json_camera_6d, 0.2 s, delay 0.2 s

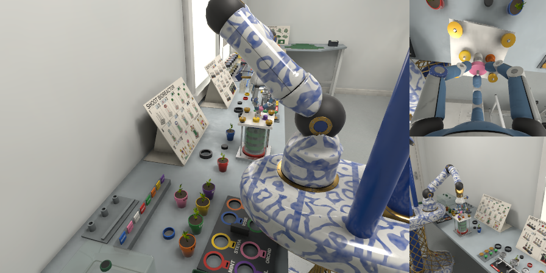R 223 -125 981, 2 88 48, 62 -39 68, 26, tips 0 -22 145, 18 13 145, -17 8 145. Base. Camera 602, -2 -88 -48
{"arm": {"position": [0.223, -0.125, 0.981], "rotation": [-0.782, -0.285, 0.554, 0.623, -0.390, 0.678], "gripper": 0.026, "thumb": [0.000, -0.022, 0.145], "index": [0.018, 0.013, 0.145], "middle": [-0.017, 0.008, 0.145]}, "base": [0.000, 0.000, 0.000]}

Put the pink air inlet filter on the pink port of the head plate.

{"arm": {"position": [0.222, -0.109, 0.991], "rotation": [-0.783, -0.285, 0.552, 0.621, -0.387, 0.681], "gripper": 0.011, "thumb": [0.000, 0.007, 0.130], "index": [-0.015, -0.008, 0.120], "middle": [0.014, -0.008, 0.122]}, "base": [0.000, 0.000, 0.000]}
